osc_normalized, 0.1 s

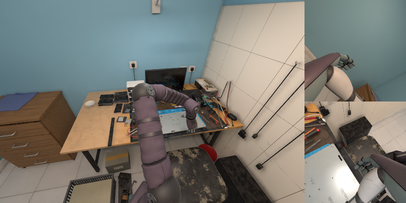R 159 -727 117, 52 -39 -76, -77 17 -62, 103, tips 15 -16 139, 21 101 141, 4 104 140, -12 101 136, -27 102 121. L 580 325 295, 95 -30 4, -30 -95 5, 114, tips 15 24 137, 21 -109 141, 4 -109 140, -13 -110 136, -28 -111 118. Camera 22 -72 804, 46 -64 -61, -82 -58 0

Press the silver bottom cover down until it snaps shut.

[0.039, -0.036, 0.013, -0.008, 0.144, 0.214, -0.76, 0.000, 0.000, 0.000, 0.000, 0.000, 0.000, 0.000, 0.000, 0.000, 0.000, 0.000, 0.000, 0.000, 0.000, 0.000, 0.000, 0.000, 0.000, 0.000, 0.000, 0.000, -1.00, 0.000, 0.000, 0.000, 0.000, 0.000, 0.000, 0.000, 0.000, 0.000, 0.000, 0.000, 0.000, 0.000, 0.000, 0.000]
